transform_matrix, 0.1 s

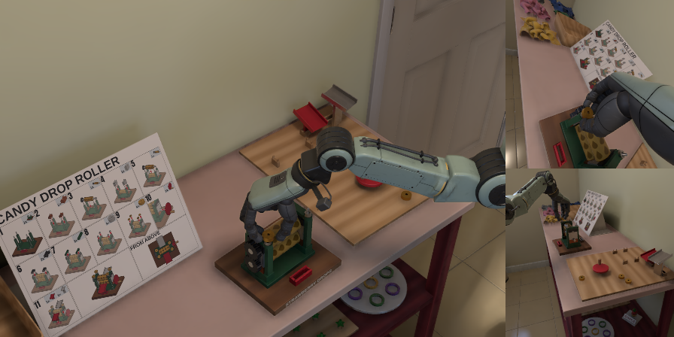R 548 442 174, 0 -1 -100, 83 56 0, 26, tips 20 34 149, 31 79 150, 8 79 150, -13 51 69. Base. Camera -197 1321 1358, 51 -56 -66, -74 -67 0
matrix: -0.560 0.829 -0.001 0.548 0.829 0.560 -0.006 0.442 -0.005 -0.004 -1.000 0.174; gripper: 0.026; thumb: 0.020 0.034 0.149; index: 0.031 0.079 0.150; middle: 0.008 0.079 0.150; ring: -0.013 0.051 0.069
base: 0.000 0.000 0.000

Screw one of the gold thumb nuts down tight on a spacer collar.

matrix: -0.761 0.649 -0.006 0.549 0.649 0.761 -0.001 0.442 0.004 -0.004 -1.000 0.174; ring: -0.013 0.050 0.075
